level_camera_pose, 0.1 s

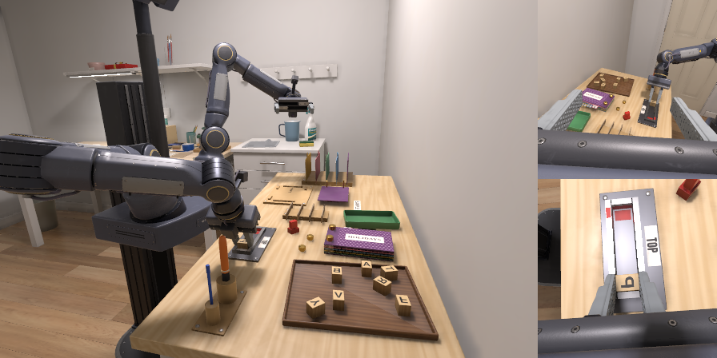R -78 357 687, 14 86 50, 97 0 -26, 27. L 89 70 1095, -1 16 -99, -100 -4 0, 110. Base. Camera 1172, -1 28 96, 100 4 0
R481589422514586550597500474027 L522518524499516401400496500110 B500500500

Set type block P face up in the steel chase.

R480590421513586549597500474038
